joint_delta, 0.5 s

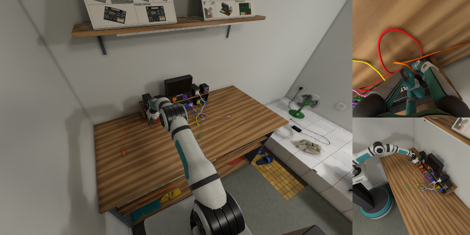R joints 1 67 56 2 33 -5, 866 -6 38, 41 1 -91, 91 4 41, 30, tips 0 28 100, 10 3 147, 10 19 148, -11 15 146, -9 0 148. Torso joints 683. Base. Camera 20 154 835, 67 -30 -68, -41 -91 0

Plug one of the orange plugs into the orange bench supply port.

R500499500499500502511t500500500i515493500m508502498r495507501l487495500 B500500500
